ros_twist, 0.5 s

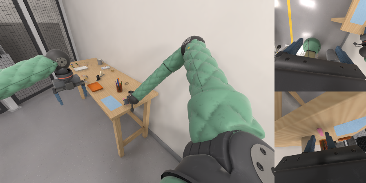R 796 -497 29, 73 -16 -67, 22 98 0, 34. L 704 -94 318, 0 0 -100, 0 -100 0, 110. Camera 134 -62 664, 64 -54 -55, -64 -77 0

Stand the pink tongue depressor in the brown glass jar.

right_twist: {linear: {x: 0.002, y: 0.001, z: -0.009}, angular: {x: 0.00, y: 0.00, z: 0.00}}
right_gripper: {position: 0.034}
left_twist: {linear: {x: 0.000, y: 0.000, z: 0.000}, angular: {x: 0.00, y: 0.00, z: 0.00}}
left_gripper: {position: 0.110}
